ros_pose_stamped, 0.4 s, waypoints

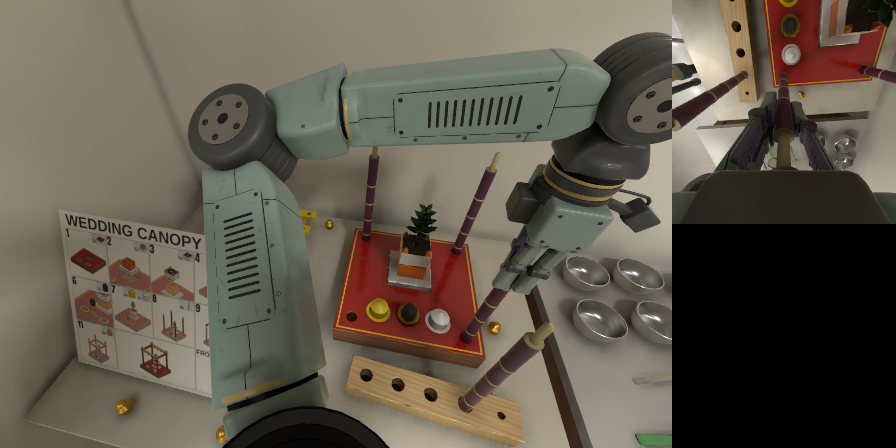R 412 -319 1014, 0 0 -100, 86 -51 0, 18. Base. Head -14 44. Camera 235 -20 1346, 69 -18 -70, -25 -97 0
pose: {position: {x: 0.4118, y: -0.3189, z: 1.0140}, orientation: {x: -0.868, y: -0.497, z: -0.001, w: 0.000}}
gripper: {position: 0.0179}
base: {forward: 0.0000, left: 0.0000, turn_left: 0.000}
head: {pan: -0.249, tilt: 0.772}

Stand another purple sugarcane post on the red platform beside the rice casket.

pose: {position: {x: 0.4118, y: -0.3189, z: 1.0031}, orientation: {x: -0.865, y: -0.501, z: 0.001, w: 0.002}}
gripper: {position: 0.0110}
base: {forward: 0.0001, left: -0.0001, turn_left: 0.000}
